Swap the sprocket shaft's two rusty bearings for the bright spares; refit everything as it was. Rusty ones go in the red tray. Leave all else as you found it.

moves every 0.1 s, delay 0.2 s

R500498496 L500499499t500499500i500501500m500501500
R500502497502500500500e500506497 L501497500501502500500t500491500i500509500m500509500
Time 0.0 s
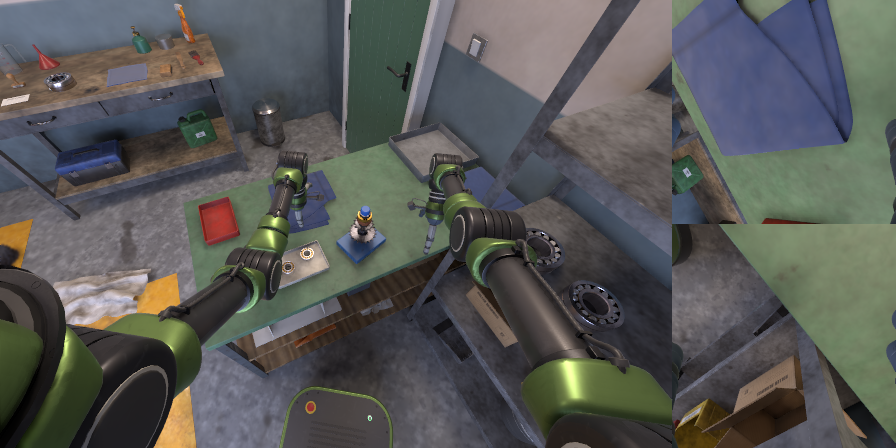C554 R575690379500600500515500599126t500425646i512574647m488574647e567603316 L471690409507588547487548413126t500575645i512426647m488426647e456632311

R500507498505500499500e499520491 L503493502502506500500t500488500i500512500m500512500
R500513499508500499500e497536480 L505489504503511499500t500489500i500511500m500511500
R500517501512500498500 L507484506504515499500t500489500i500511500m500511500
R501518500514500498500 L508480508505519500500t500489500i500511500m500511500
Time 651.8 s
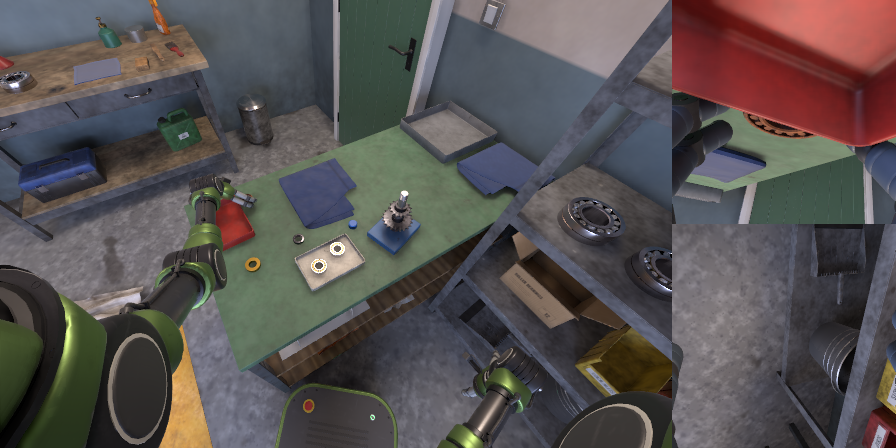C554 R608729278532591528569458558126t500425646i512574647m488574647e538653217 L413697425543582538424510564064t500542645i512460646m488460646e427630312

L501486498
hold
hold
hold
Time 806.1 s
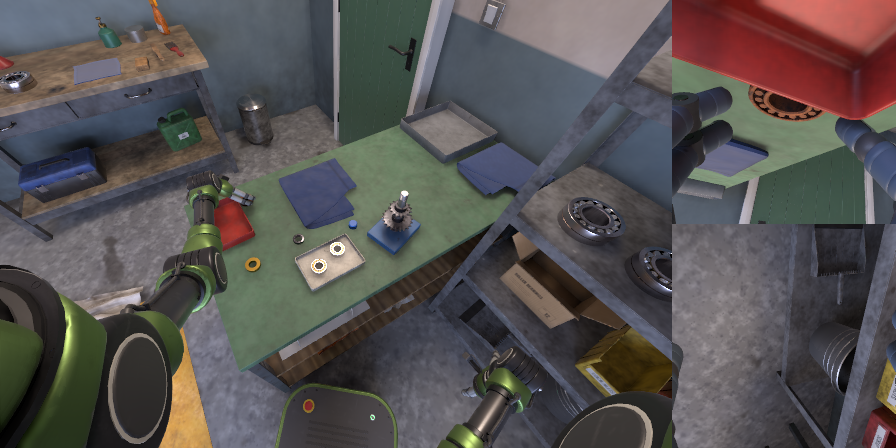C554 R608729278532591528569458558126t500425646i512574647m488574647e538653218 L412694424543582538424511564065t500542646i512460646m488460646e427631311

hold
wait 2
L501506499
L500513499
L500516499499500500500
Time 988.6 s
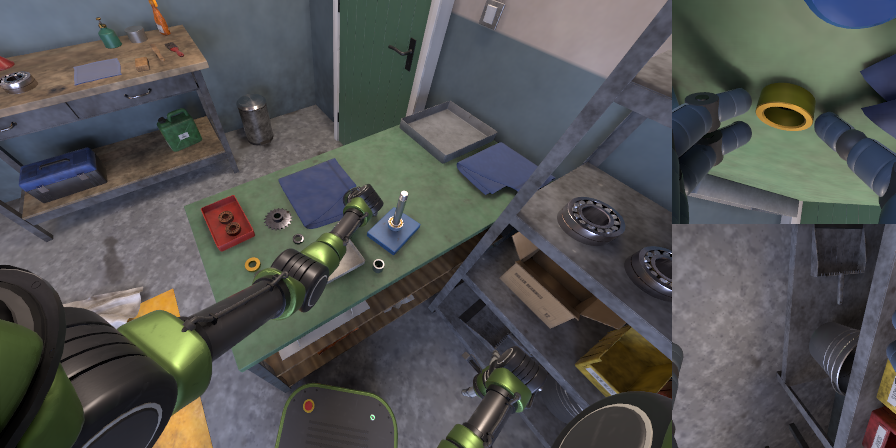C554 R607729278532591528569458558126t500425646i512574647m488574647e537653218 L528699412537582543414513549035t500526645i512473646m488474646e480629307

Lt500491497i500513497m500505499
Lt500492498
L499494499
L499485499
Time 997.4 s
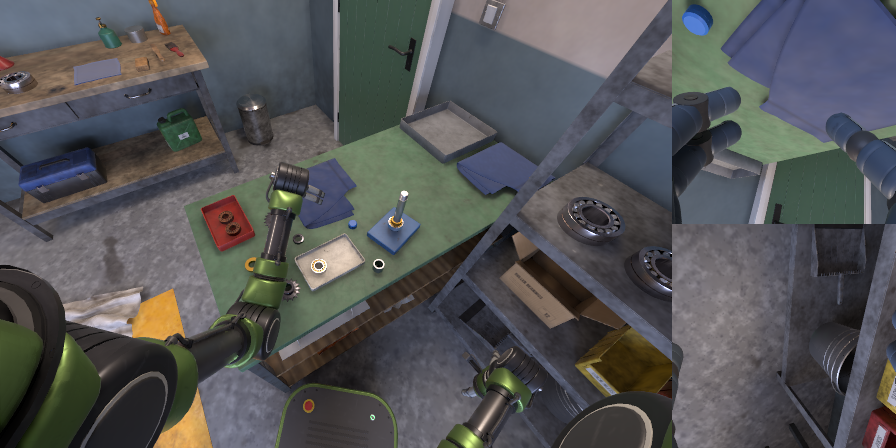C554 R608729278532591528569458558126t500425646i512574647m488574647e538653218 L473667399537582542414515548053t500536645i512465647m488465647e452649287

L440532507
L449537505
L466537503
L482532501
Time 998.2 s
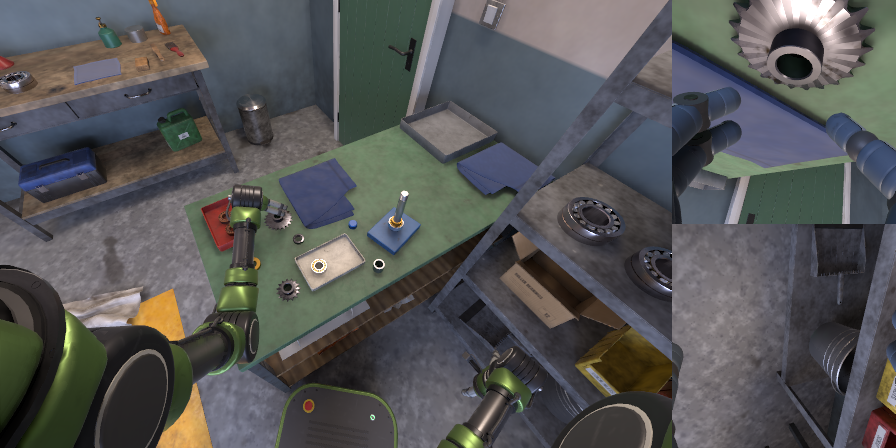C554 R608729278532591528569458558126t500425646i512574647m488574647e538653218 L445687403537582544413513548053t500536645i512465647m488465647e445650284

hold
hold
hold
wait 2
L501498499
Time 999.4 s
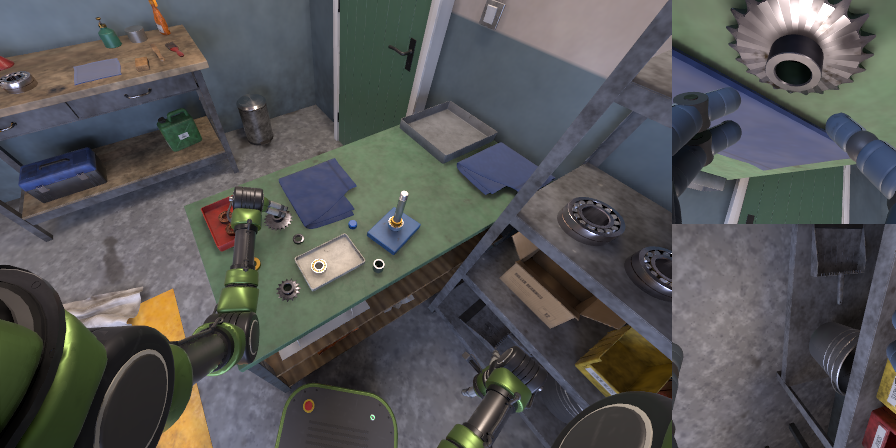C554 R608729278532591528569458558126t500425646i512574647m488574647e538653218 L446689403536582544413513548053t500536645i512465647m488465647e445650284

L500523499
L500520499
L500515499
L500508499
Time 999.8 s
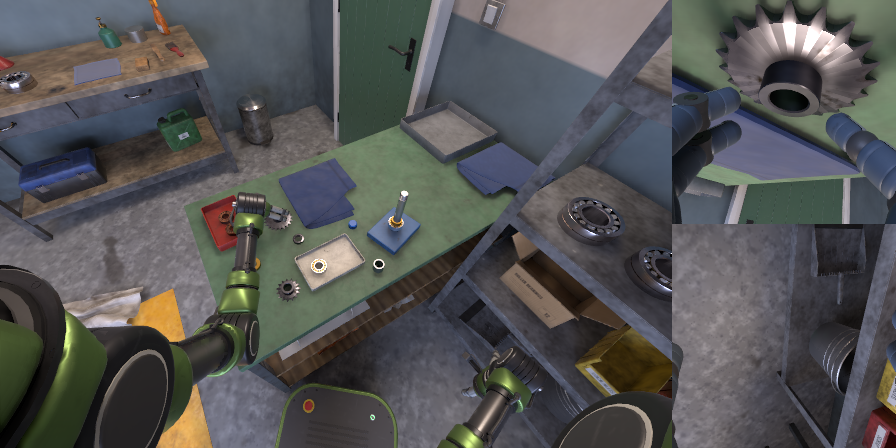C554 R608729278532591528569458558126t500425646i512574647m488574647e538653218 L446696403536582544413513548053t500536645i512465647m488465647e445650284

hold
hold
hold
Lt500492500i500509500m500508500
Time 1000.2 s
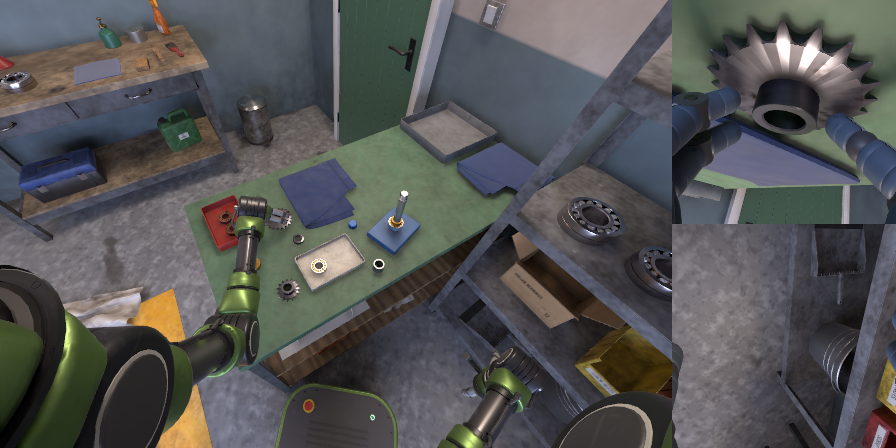C554 R608729278532591528569458558126t500425646i512574647m488574647e538653218 L446697403536582544413513548053t500535645i512465647m488465647e445650284

L500502499500500499500t500488500i500512500m500512500
Lt500488500i500513500m500512500
Lt500495499i500504499m500504499
Lt500484494i500513495m500512496
Lt500471487i500524491m500521492
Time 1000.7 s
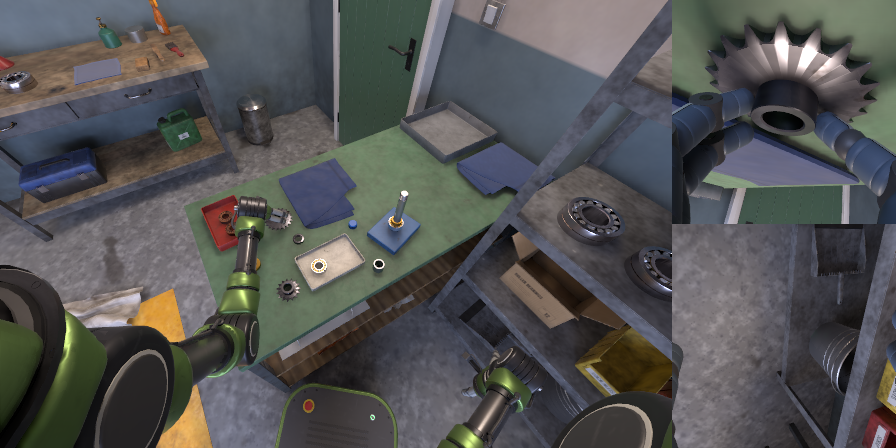C554 R608729278532591528569458558126t500425646i512574647m488574647e538653218 L446697403536582545413513548033t500526646i512474647m488476647e445650284

Lt500465481i500531487m500525489
Li500532486m500519492
L500494498t500466482i500534485m500521491
L501484499t500467483
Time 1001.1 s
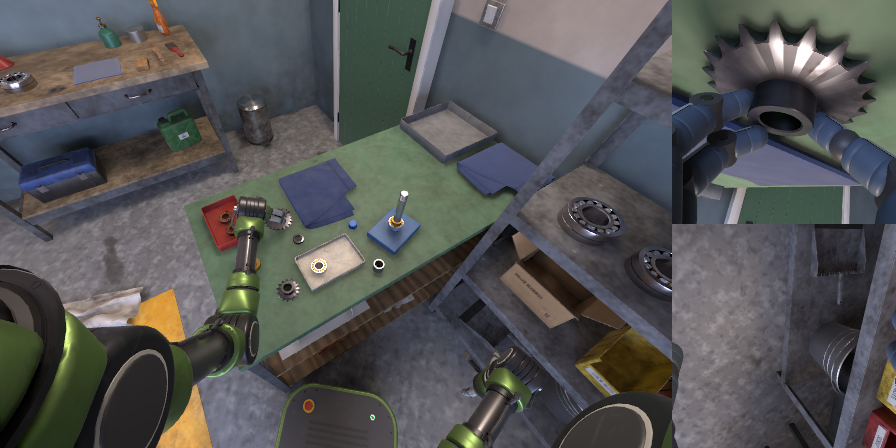C554 R608729278532591528569458558126t500425646i512574647m488574647e538653218 L446698403537582544413514548026t500522643i512474646m488483644e445650284

L503469499i500535485
L508452499
L516440497
L528438495
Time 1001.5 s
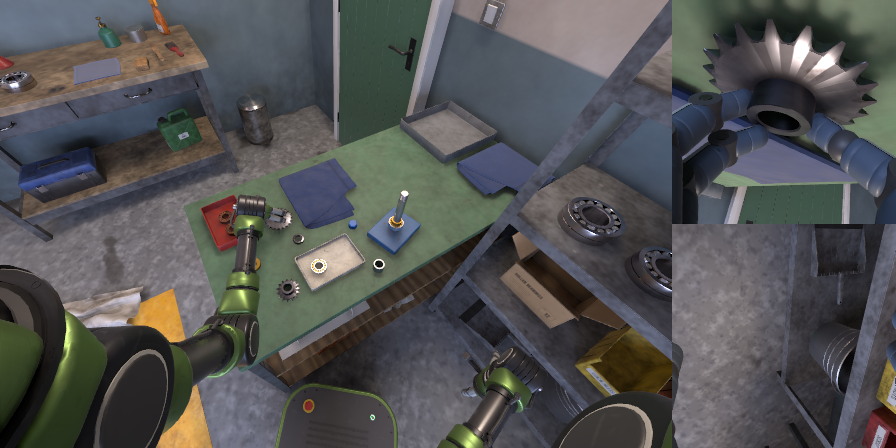C554 R608728278532591528569458558126t500425646i512574647m488574647e538653217 L446693402537582544413514548025t500521643i512474647m488483645e445650283

L540443493t500469485
L550452492
L558461491500501500500
L562468490
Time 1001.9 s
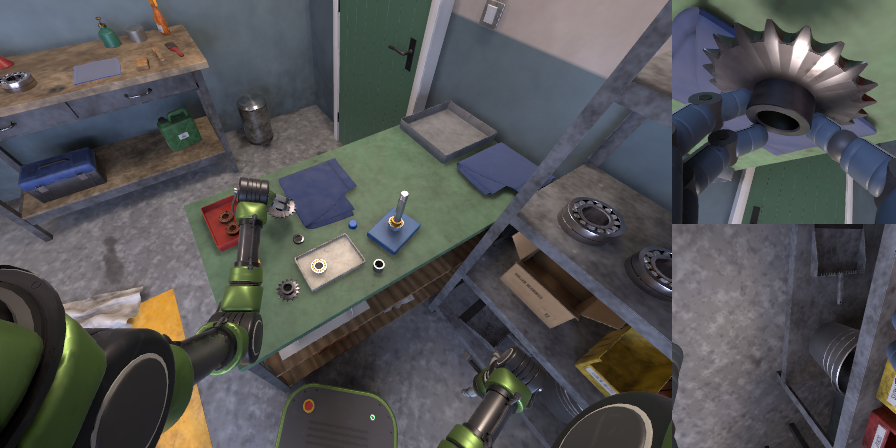C554 R608729278532591528569458558126t500425646i512574647m488574647e538653218 L456674401537582544413513548025t500521643i512474647m488483645e449649285

L565471490
L565473490
L565473490500501500500t500470486i500535485m500520491
L565474489
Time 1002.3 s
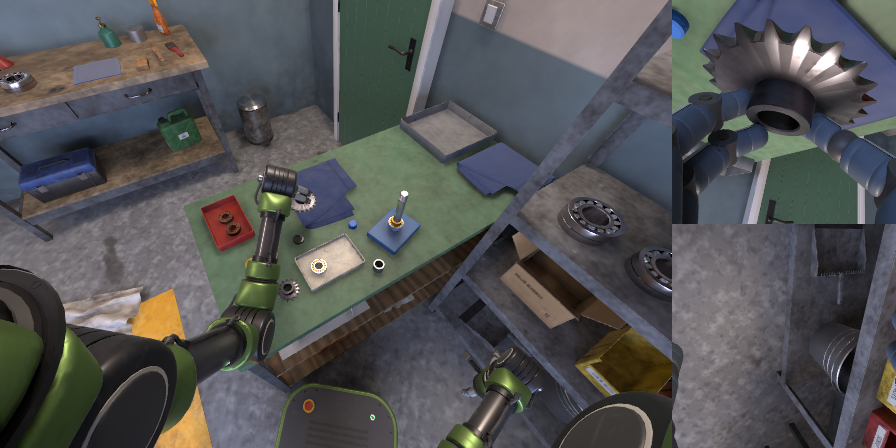C554 R608729278532591528569458558126t500425646i512574647m488574647e538653217 L478663398537582544413513548025t500521643i512474647m488483645e455648287

L565473489
L565474489500501499500
L565473490
L565474489
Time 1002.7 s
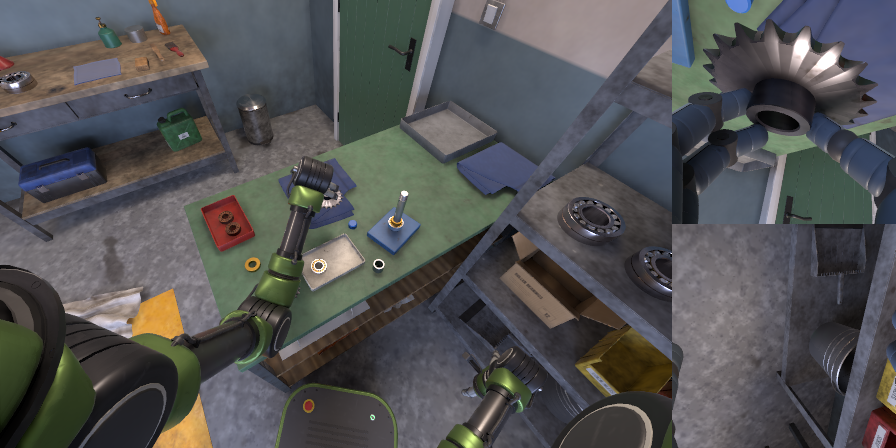C554 R607729278532591528569458558126t500425646i512574647m488574647e537653217 L500655395537582544414513549025t500521643i512474647m488483645e464645291

L565473489500502500500
L565473489t500471487
L564473490
L564473490500501499500
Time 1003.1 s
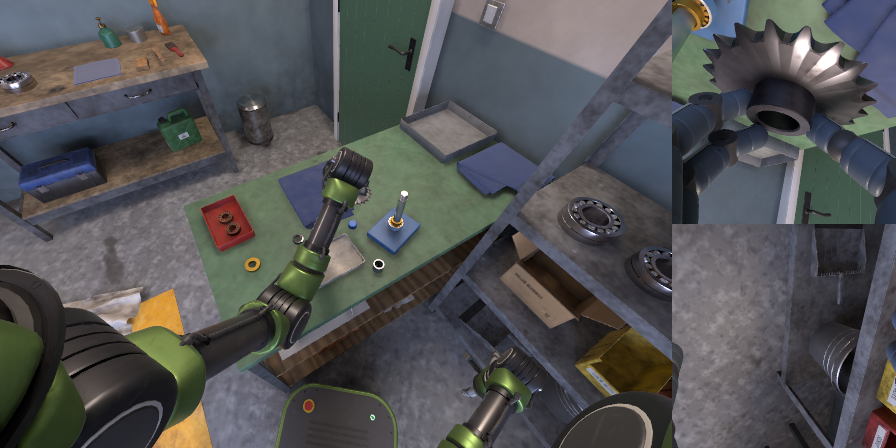C554 R607729278532591528569458558126t500425646i512574647m488574647e537653217 L521647392537582543414513550025t500521643i512474647m488483645e475640295

L563477489
L561484489500501499500
L550495491
L531507494t500472488i500534486m500519492
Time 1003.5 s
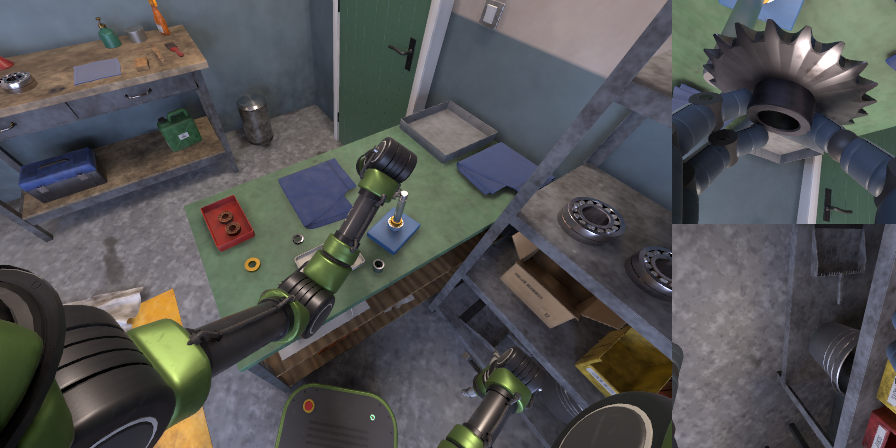C554 R607729278532591528569458558126t500425646i512574647m488574647e537653217 L540641390538582543415513551025t500521643i512474647m488483645e487632298

L513512497
L502510498
L499504498t500473488i500533486m500518492
Lt500474489m500517492
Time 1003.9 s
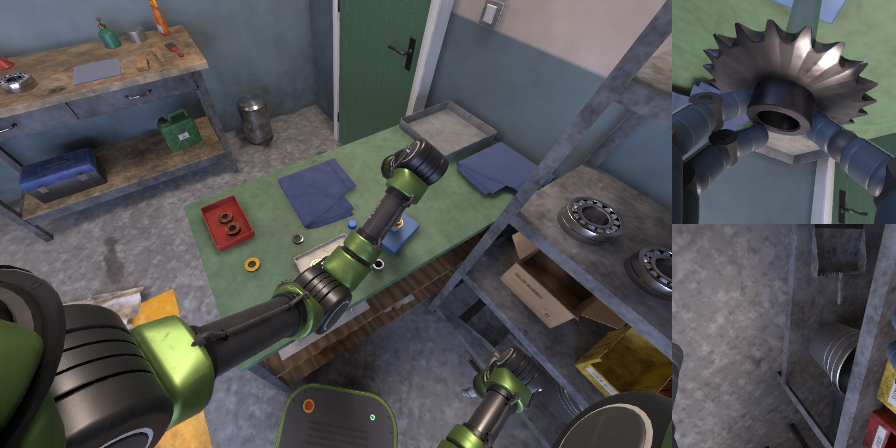C554 R607729278532591528569458558126t500425646i512574647m488574647e537653217 L550644388538582543415513551025t500521643i512474647m488483645e490630297

Lt500475489i500532487
Lt500475490
hold
hold
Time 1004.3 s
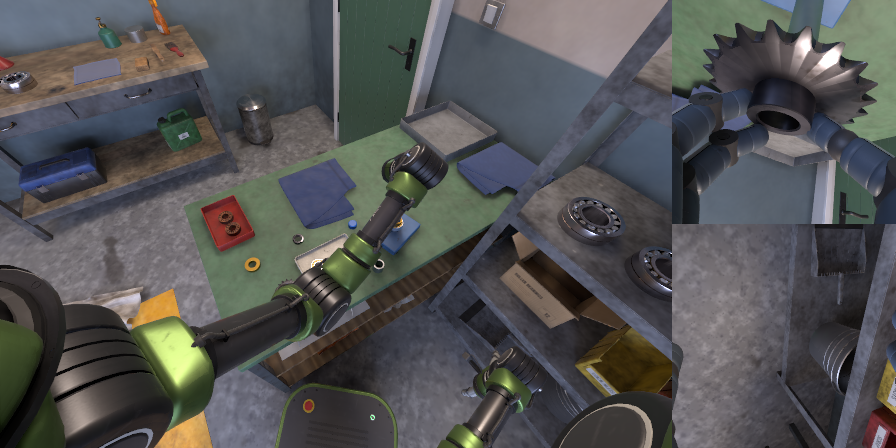C554 R607729278532591528569458558126t500425646i512574647m488574647e537653217 L551644388539582543415513551025t500521643i512474647m488483645e490631297

L497497499t500475490i500531487m500516493
L496497499t500476490m500515493
Li500530488
hold
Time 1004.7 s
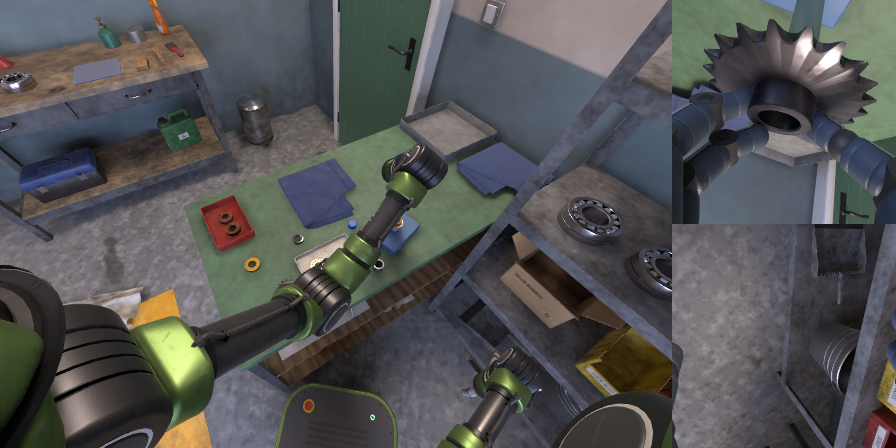C554 R607729278532591528569458558126t500425646i512574647m488574647e537653217 L550644388539582543415513551026t500522644i512474647m488483645e490631297

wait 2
L498499499500500498500
L497501500501500496500
L496503501501500496500
L497504500
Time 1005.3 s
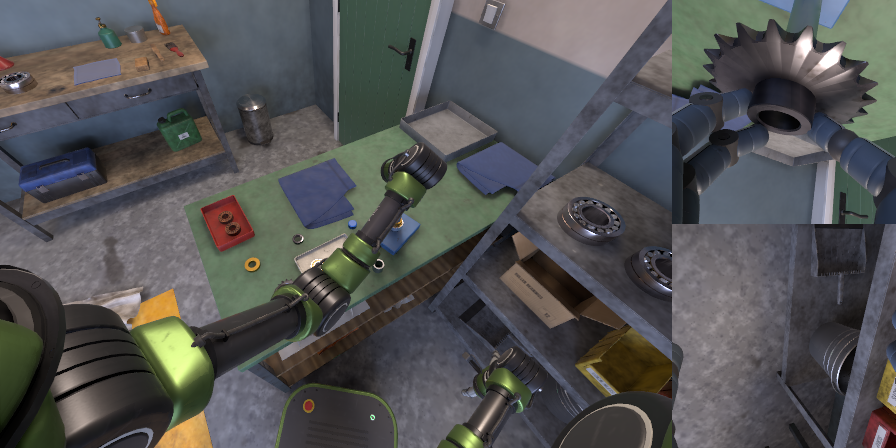C554 R607729278532591528569458558126t500425646i512574647m488574647e537653217 L550644388539581543415514551026t500522644i512474647m488483645e489631297

L498505500500500498500
L498506499
L498504499
Lt500477491
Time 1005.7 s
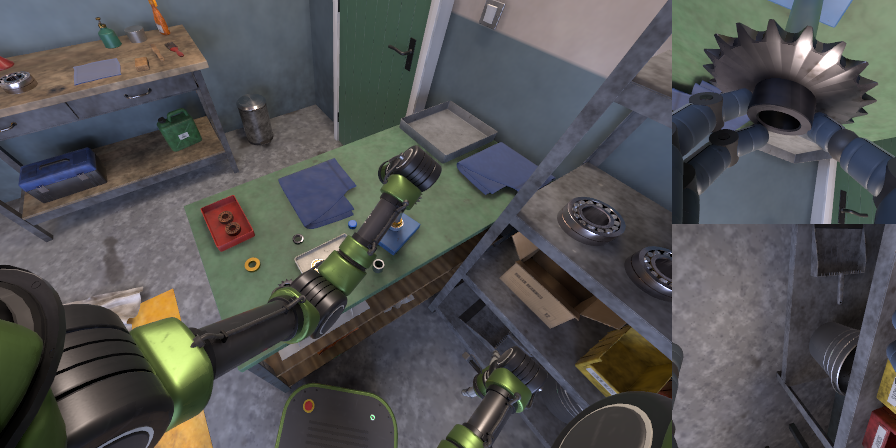C554 R607729278532591528569458558126t500425646i512574647m488574647e537653217 L550646389542580543416517551026t500522644i512474647m488483645e488633296

hold
hold
L498506499
L498515499
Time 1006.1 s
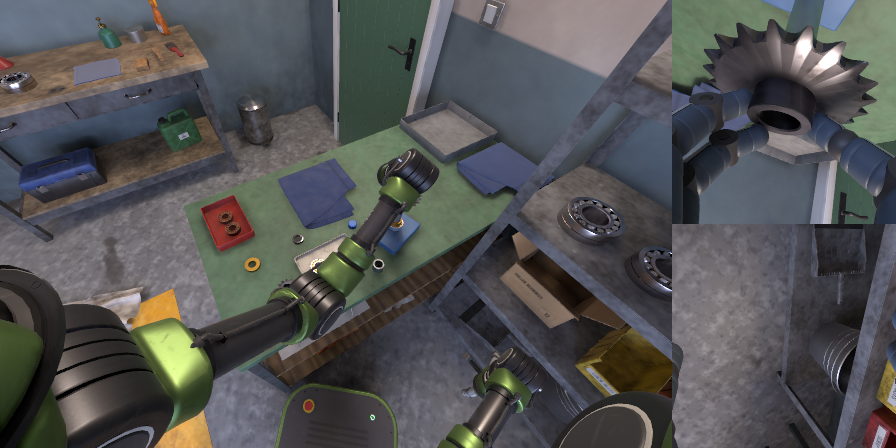C554 R607729278532591528569458558126t500425646i512574647m488574647e537653217 L550648389542580543416517551026t500522644i512474647m488484645e488633296

L498527499
L498533499
L498539498
L498540498
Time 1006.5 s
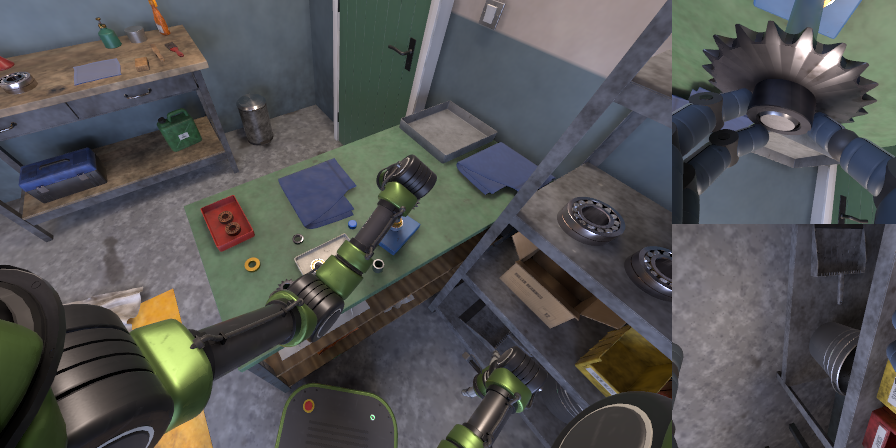C554 R607729278532591528569458558126t500425646i512574647m488574647e537653218 L550655389542580543416517551026t500522644i512474647m488483645e486635295

L498540498
L498540498
L498535498
L498529498
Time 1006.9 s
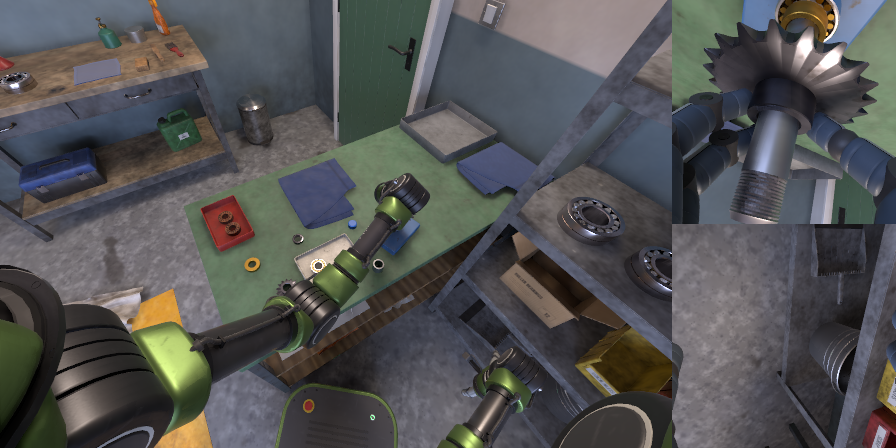C554 R607729278532591528569458558126t500425646i512574647m488574647e537653218 L550669389542580543416517551026t500522644i512474647m488484645e484637292

L498520498
L498514499
L498507499
hold
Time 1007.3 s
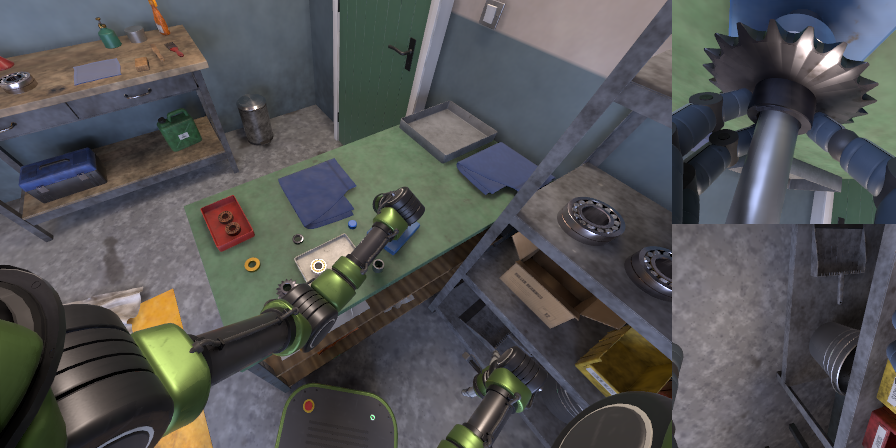C554 R607729278532591528569458558126t500425646i512574647m488574647e537653217 L550678389542580543416517551026t500522644i512474647m488484645e484638291

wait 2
L498499499t500488497i500516495m500508497
Lt500500501i500501500m500501500
L498498499t500501500i500499500m500498500
Lt500502499i500498500m500497500
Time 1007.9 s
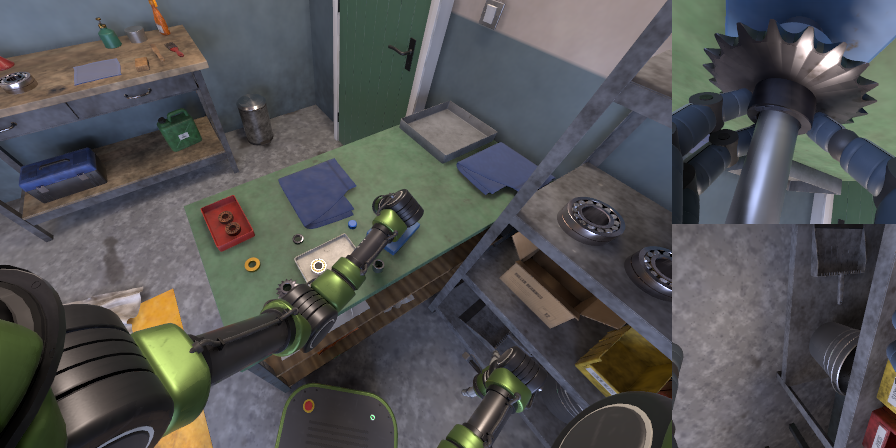C554 R607729278532591528569458558126t500425646i512574647m488574647e537653218 L550678389542580543416517551027t500523644i512474647m488483645e483638291

L499498499t500503499i500497500m500496500
L499496499t500508500i500494499m500488500
L499488499t500508501m500488501
L499478499i500498500
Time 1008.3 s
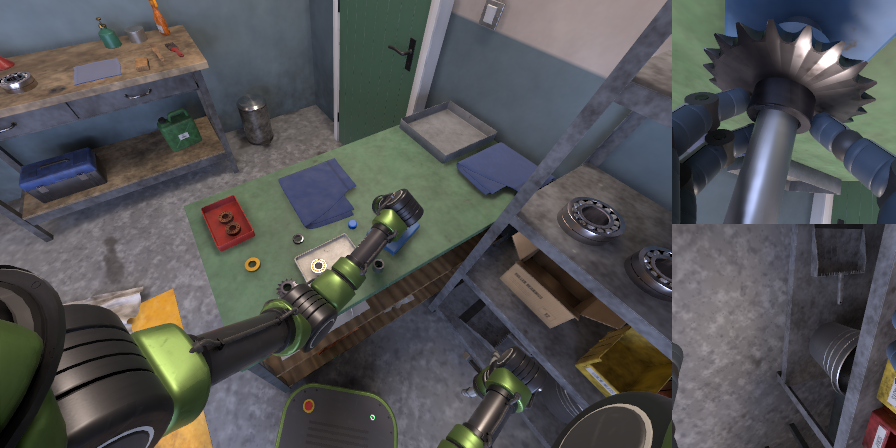C554 R607729278532591528569458558126t500425646i512574647m488574647e537653218 L550678389542580543416517551036t500527644i512469647m488478645e484638291

L499466499t500503501m500495501
L499459499i500501500
L500454499
L500452499
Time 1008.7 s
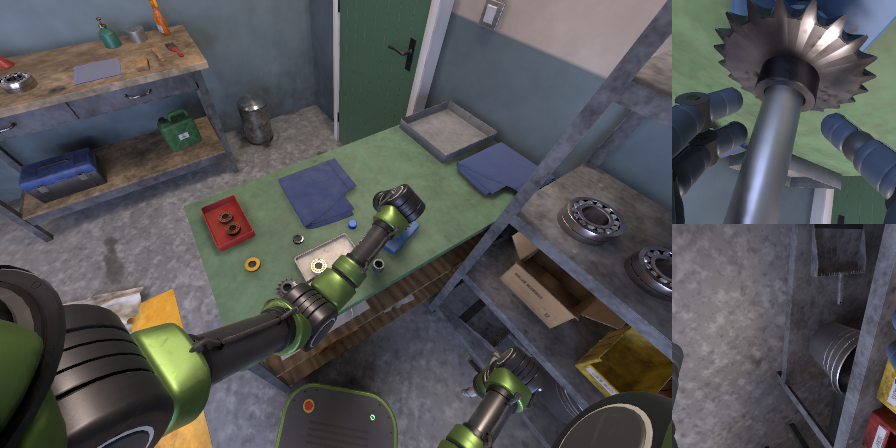C554 R607729278532591528569458558126t500425646i512574647m488574647e537653218 L550669389542580543416517551048t500533645i512467647m488468646e484637292

L500452499
L499452499
L497451497499502501500
L495452493499504503500
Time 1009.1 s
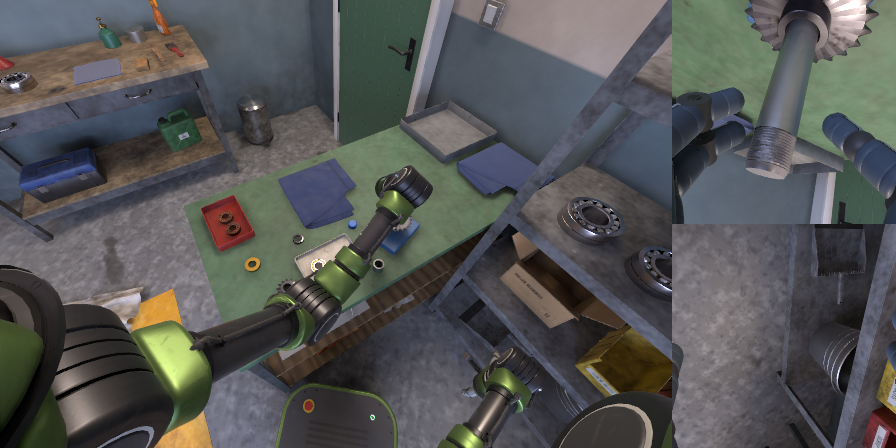C554 R607729278532591528569458558126t500425646i512574647m488574647e537653218 L550654389542580543416517551048t500533645i512467647m488468646e487634295

L492464484497508507500
L489479477495513511500
L487493471494516514500
L486502469493517515500
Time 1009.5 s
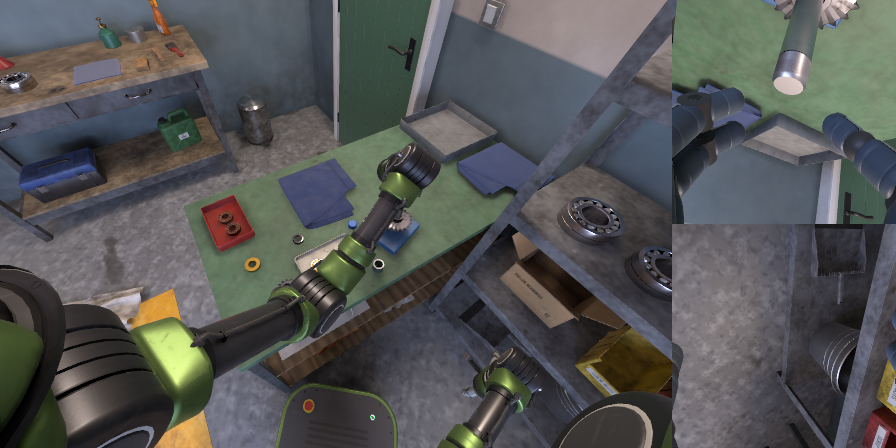C554 R607729278532591528569458558126t500425646i512574647m488574647e537653218 L548642386541582539418514555048t500533645i512467647m488468646e488632297

L485506468493518515500
L485508468493518515500
L485508468493518515500
L486508468493518515500
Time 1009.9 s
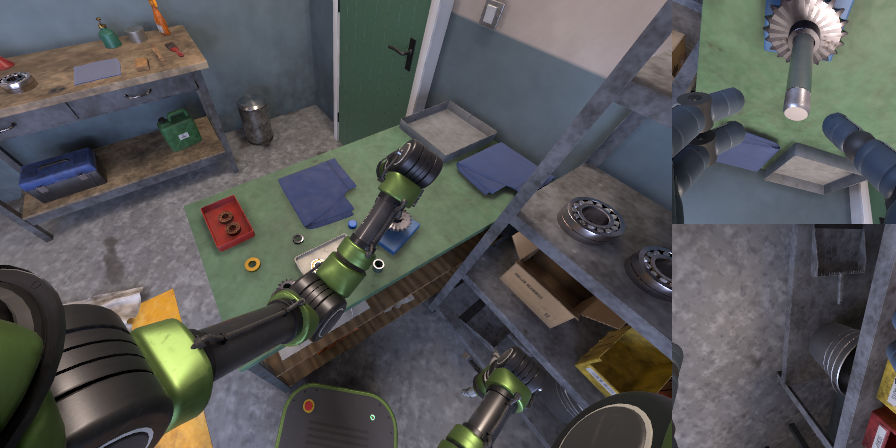C554 R607729278532591528569458558126t500425646i512574647m488574647e537653218 L543643375531592524430505572048t500533645i512467647m488468646e487634294

L486508469493518515500
L486509468493517515500
L486513468493517515500
L487520468493517515500
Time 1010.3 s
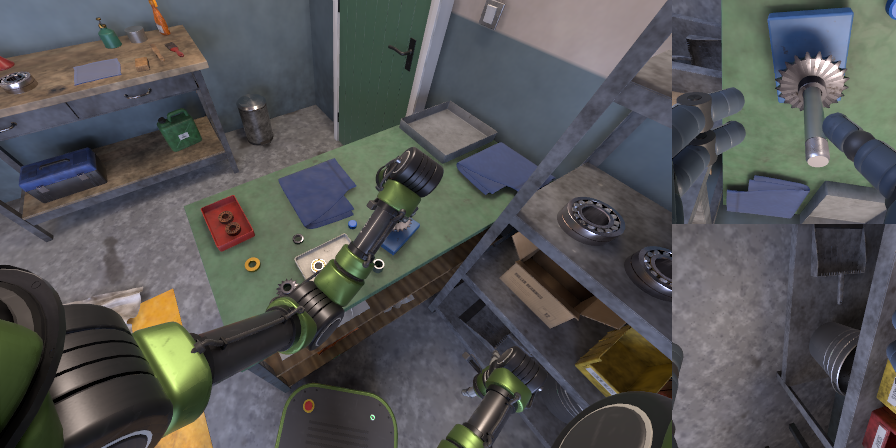C554 R607729278532591528569458558126t500425646i512574647m488574647e537653218 L539646364519598511446501584048t500533645i512467647m488468646e486637291

L488534472494516514500
L489549476495514512500
L492561483496509508500
L495566490498505504500
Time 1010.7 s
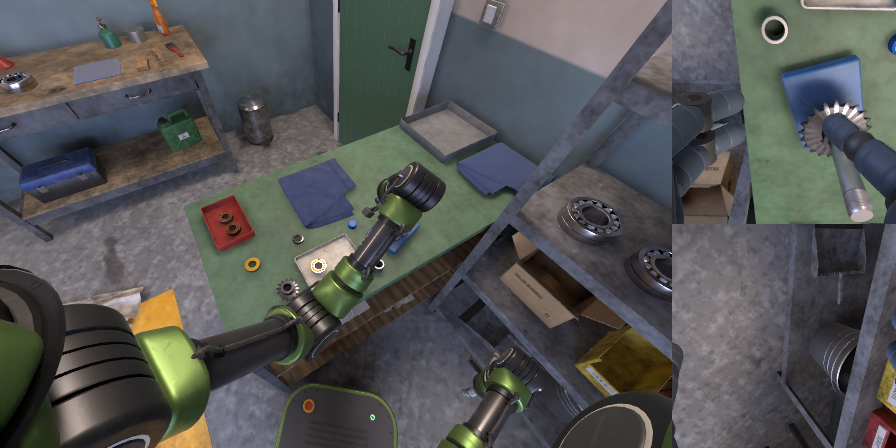C554 R607729278532591528569458558126t500425646i512574647m488574647e537653218 L535653356505600503460499592048t500533645i512467647m488468646e484641285

L497567495
L498564498500501500500
L498553498
L499539499
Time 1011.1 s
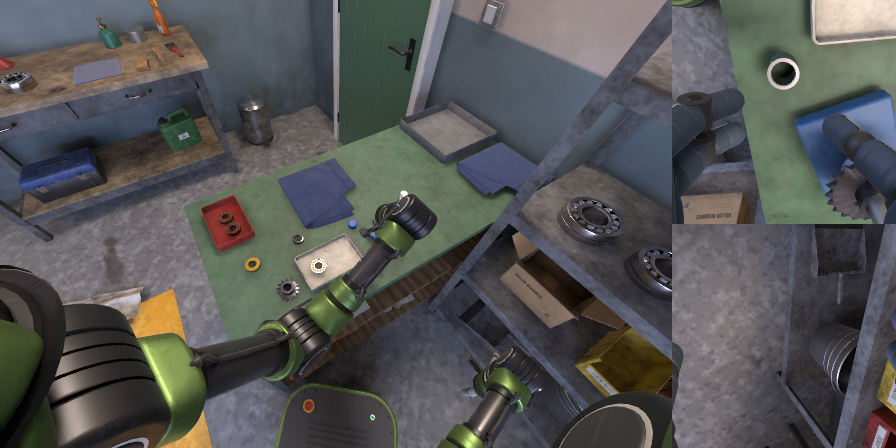C554 R607729278532591528569458558126t500425646i512574647m488574647e537653218 L533677352500600500466500594048t500533645i512467647m488468646e479646279

L499523499
hold
hold
hold
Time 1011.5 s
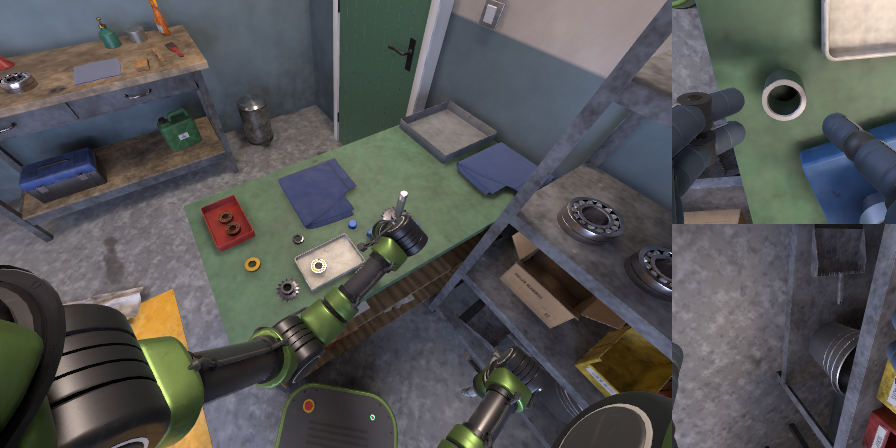C554 R607729278532591528569458558126t500425646i512574647m488574647e537653218 L533688352500600500466500594048t500533645i512467647m488468646e477647278

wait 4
L500499499
hold
hold
L499506499
L499513499
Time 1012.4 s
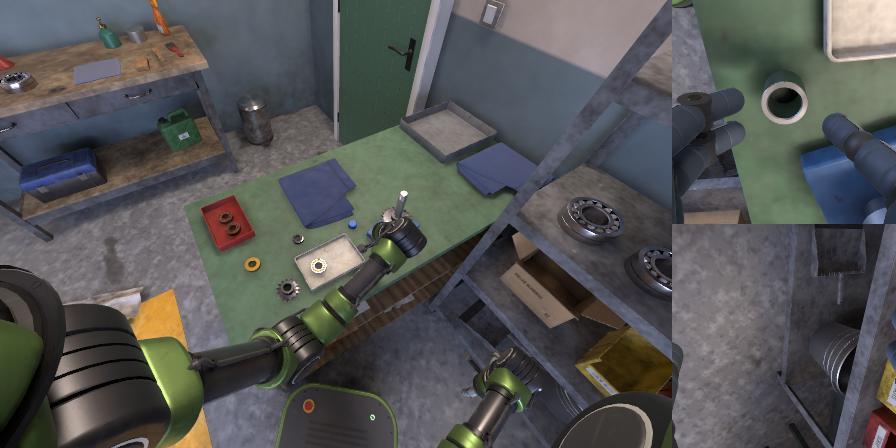C554 R607729278532591528569458558126t500425646i512574647m488574647e537653218 L534688352500600500466500594048t500533645i512467647m488468646e477647278

L499519498
L499520498
L499517499
L499513499
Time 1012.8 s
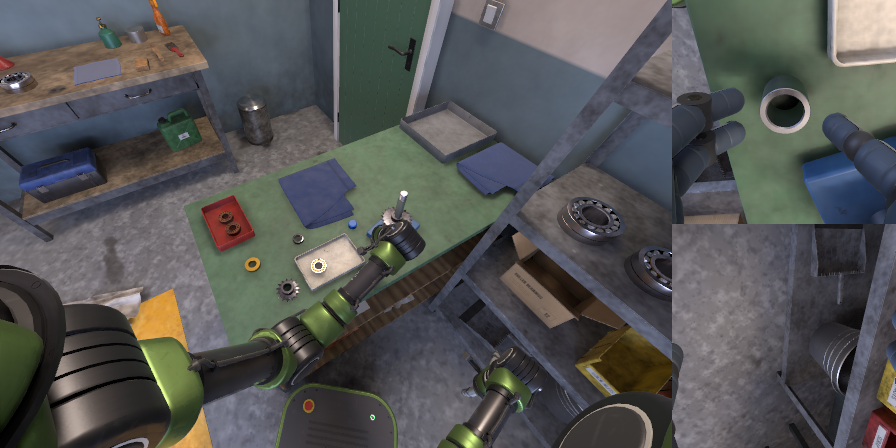C554 R607729278532591528569458558126t500425646i512574647m488574647e537653218 L534694352500600500466500594048t500533645i512467647m488468646e476647277

L499508499
hold
hold
hold
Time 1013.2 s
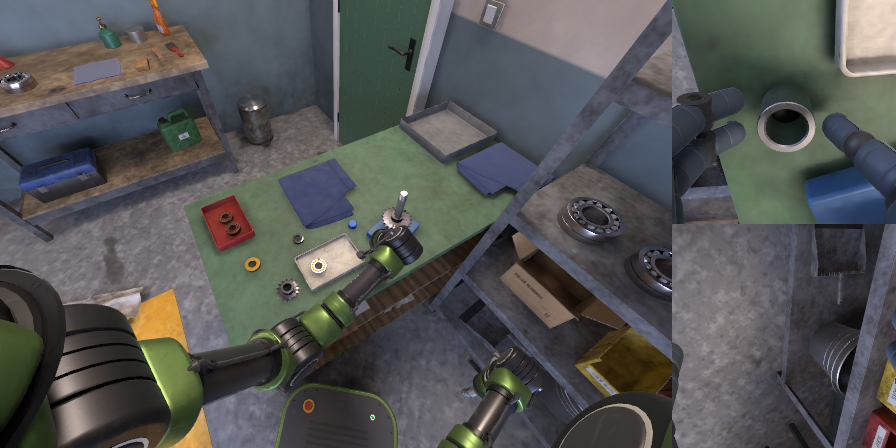C554 R607729278532591528569458558126t500425646i512574647m488574647e537653218 L534697352500600500466500594048t500533645i512467647m488468646e476647277

hold
Lt500492500i500508500m500508500
Lt500488500i500512500m500512500
Lt500489500i500512500m500511500
Lt500497499i500502499m500502499
Lt500490497i500507498m500508498
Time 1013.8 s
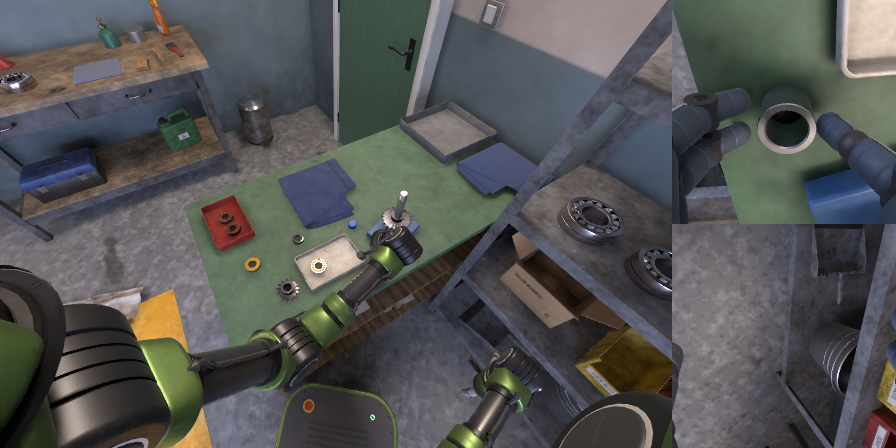C554 R607729278532591528569458558126t500425646i512574647m488574647e537653218 L534697352500600500466500594030t500524646i512477647m488477647e476647277

Lt500484494i500510496m500513496
L499494500i500511497
L499484500t500485495i500512497m500515496
L499468500t500489497i500509498m500512497
